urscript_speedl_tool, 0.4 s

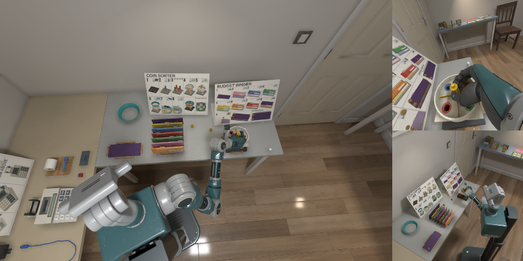R 272 1019 488, 22 67 71, 95 1 -30, 15, tips 15 32 124, 24 63 125, 7 61 125, -10 42 56, -22 42 51. Base. Camera 1151, 1 89 45, 100 -1 0

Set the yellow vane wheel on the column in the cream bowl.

speedl(in_tool([0.002, 0.000, -0.002, 0.00, 0.00, 0.00]), a=5)
rq_move(211)
set_thumb([-0.004, -0.042, 0.013])
set_index([0.004, 0.024, 0.006])
set_middle([0.002, 0.018, 0.006])
set_ring([0.000, 0.000, 0.000])
set_little([0.000, 0.000, 0.000])
set_base([0.000, 0.000, 0.000])
